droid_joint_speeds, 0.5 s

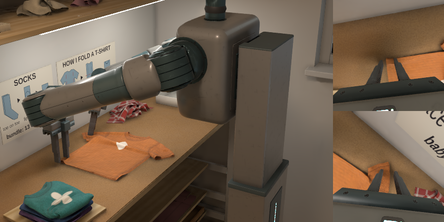R joints 68 30 -91 82 -121 67 29, 718 -181 26, 27 0 -96, 48 -87 13, 40. L joints 69 19 -90 76 -109 79 59, 658 82 25, 0 0 -100, 0 -100 0, 40. Torso joints 799. Base. Camera -540 1322 892, 47 -80 -37, -87 -50 -1

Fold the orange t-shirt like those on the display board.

[0.08, 0.06, 0.01, 0.17, 0.01, 0.09, 0.08, 0.69, 0.07, 0.05, 0.04, 0.13, 0.05, 0.08, 0.06, 0.69, 0.000, 0.000, 0.000, 0.000]
